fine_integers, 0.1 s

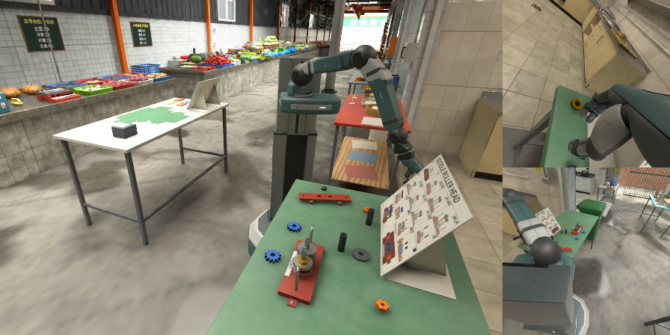R 529 448 73, -1 -1 -100, 74 67 -1, 41, tips 15 19 124, 24 75 125, 6 75 125. Base. Camera 1564 -178 652, -90 -5 -44, -6 100 1
52896,44840,7349,-12687,-28680,160,4093,1489,1876,12399,2395,7468,12526,625,7470,12513,0,0,0

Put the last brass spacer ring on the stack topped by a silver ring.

55819,49148,5828,-12443,-28807,-28,4064,1471,1869,12396,2371,7499,12502,702,7469,12491,-5,0,5
